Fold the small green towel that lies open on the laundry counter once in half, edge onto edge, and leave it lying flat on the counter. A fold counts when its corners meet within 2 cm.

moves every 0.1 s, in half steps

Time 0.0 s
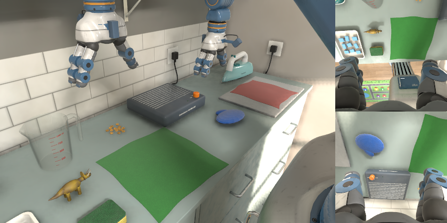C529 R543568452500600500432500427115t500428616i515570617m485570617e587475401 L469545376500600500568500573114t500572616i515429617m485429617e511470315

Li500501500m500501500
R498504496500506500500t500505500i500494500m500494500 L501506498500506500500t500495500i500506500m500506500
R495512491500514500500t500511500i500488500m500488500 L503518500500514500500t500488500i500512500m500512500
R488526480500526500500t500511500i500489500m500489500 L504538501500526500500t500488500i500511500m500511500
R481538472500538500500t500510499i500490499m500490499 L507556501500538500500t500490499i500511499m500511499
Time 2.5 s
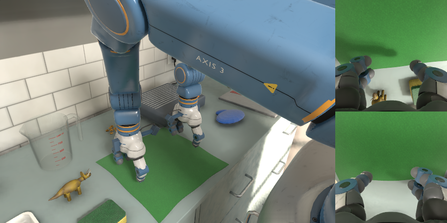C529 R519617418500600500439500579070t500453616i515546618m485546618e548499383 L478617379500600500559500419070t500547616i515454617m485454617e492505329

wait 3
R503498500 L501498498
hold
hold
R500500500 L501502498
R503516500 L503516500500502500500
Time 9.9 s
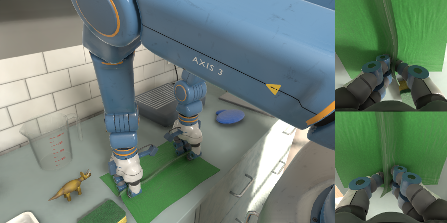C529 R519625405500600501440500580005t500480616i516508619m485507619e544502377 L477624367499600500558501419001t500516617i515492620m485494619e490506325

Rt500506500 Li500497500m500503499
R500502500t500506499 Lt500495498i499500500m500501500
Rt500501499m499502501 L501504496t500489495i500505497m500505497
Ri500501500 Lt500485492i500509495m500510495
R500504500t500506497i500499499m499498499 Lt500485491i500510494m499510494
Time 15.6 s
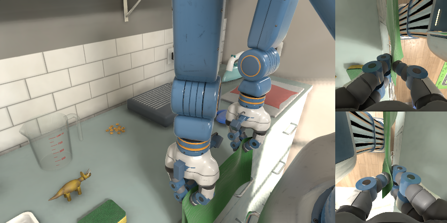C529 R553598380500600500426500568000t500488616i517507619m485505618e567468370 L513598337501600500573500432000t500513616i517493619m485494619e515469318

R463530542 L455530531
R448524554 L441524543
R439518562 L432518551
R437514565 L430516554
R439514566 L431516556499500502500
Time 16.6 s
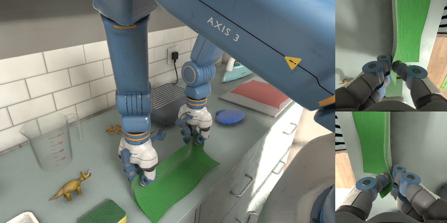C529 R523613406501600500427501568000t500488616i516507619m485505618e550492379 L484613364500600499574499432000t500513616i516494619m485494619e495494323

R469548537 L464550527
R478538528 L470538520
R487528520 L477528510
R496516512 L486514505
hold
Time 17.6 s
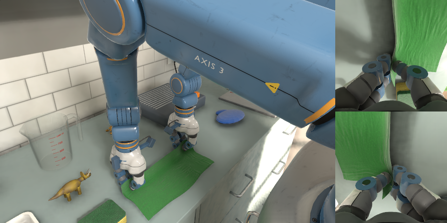C529 R516622413500600500427500568000t500488616i516508619m484505618e546503383 L477623370500600499574499432000t500514616i516493619m485493619e491506327

R500498510t500481501i499521499m501522501 L493498502t500517500i499478500m500479500
R500498510t500481500i499522498m501525498 L492498504t500516500i499478498m500476498
R495498509i499517499m500520498 L495498506t500514500m500482499
R494498508i500511499m500512499 L495500506t500507500
R492498507 L494500508502500501500i500494499
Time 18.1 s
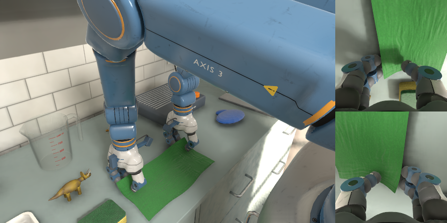C529 R515622415500600500426500568037t500469616i515528617m485529617e546505383 L475623372500600499573499432037t500531616i515472618m485471617e491507327

R492500507i500503500 L491498508
R492500507 L491498508
R492500507 L492500507
R491500508 L491502508
R490502510 L491502508
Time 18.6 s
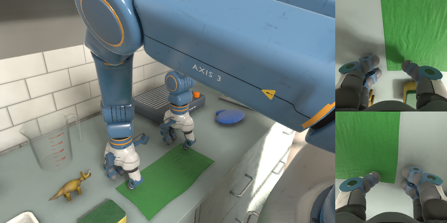C529 R513623418501600500426500568040t500468616i515530617m485530618e546507384 L473623374499600499574500432039t500532616i515469617m485470617e491509328

R490504510 L490502510
R489504511 L489504511
R489504511 L487504513
R487504513 L487504513
R483502515 L485504513
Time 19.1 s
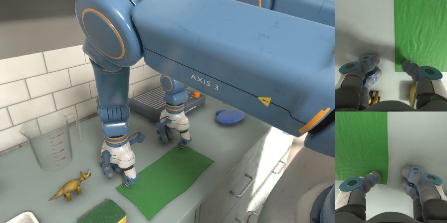C529 R510624421501600500426500568040t500468616i515530617m485530618e545511385 L470624377499600499573500432039t500532616i515469617m485470617e490513329

R483502515 L482502514
R486498512 L485496513
R490488510 L489486511
R492464507 L494466508e495486486
R496444502 L498444503e496468482
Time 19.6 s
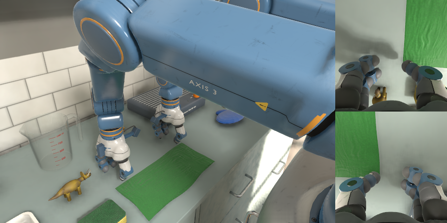C529 R506619424500600500426500568040t500468616i515530617m485530618e545512386 L466619381499600499573500432039t500532616i515469617m485470617e489514328

R502436497 L502436497e504454485
R509438492 L509438492
R518438483 L519438485
R524436476 L527436478
R535434469 L536434467
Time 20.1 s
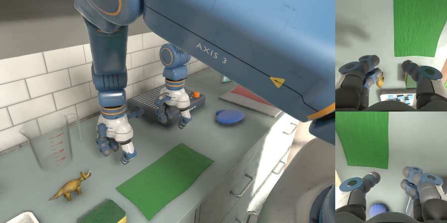C529 R510602420500600500426500568040t500468616i515530617m485530618e549496381 L470602377499600499573500432040t500532616i515469617m485470617e492499323

R543432460 L542432459
R551428454 L550428452
R554428450 L554430450
R548440454 L549442457
R537458465 L539456467
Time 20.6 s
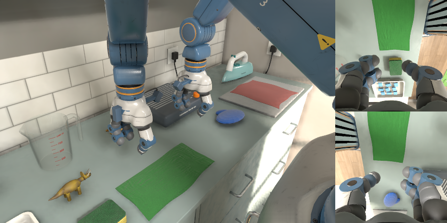C529 R523584408500600500426500568040t500468616i515530617m485530618e561475373 L483584365499600500573501432040t500532616i515469617m485470617e499479311

R519478482e513478477 L519478482
Re500494487 L504494495
hold
hold
hold
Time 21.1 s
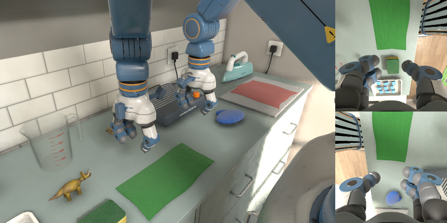C529 R524583407500600500426500568040t500468616i515530617m485530618e563472370 L485583364499600499573500432040t500532616i515469617m485470617e501476309

hold
hold
L500500500
hold
hold
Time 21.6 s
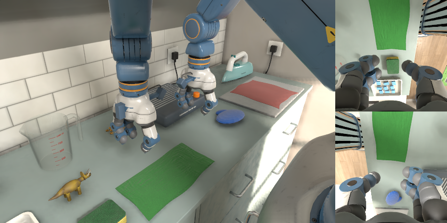C529 R524583407500600500426500568040t500468616i515530617m485530618e563472370 L485583364499600499573500432040t500532616i515469617m485470617e501476309

hold
hold
hold
hold
hold
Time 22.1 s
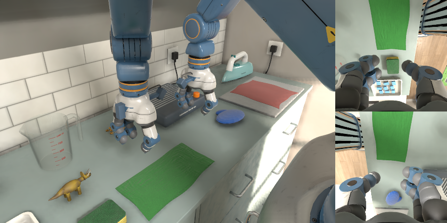C529 R524583407500600500426500568040t500468616i515530617m485530618e563472370 L485583364499600499573500432040t500532616i515469617m485470617e501476309

done
